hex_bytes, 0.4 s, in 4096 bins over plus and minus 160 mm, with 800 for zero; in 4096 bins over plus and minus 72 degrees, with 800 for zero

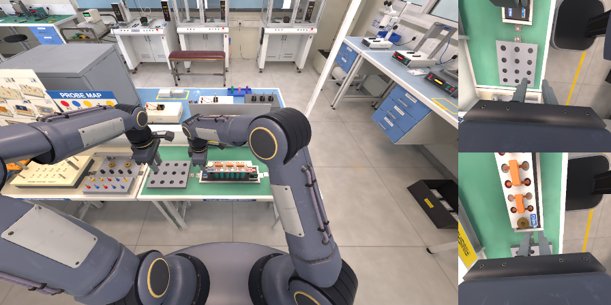R -110 586 415, 0 100 0, -1 0 -100, 14. L -272 510 367, 0 100 0, 0 0 -100, 30. Base. Head 0 50. Camera 697, 0 77 64, 100 0 0

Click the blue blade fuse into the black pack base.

AF98736207FA7FD8FF7FA800800800800800800BA8800800800800800
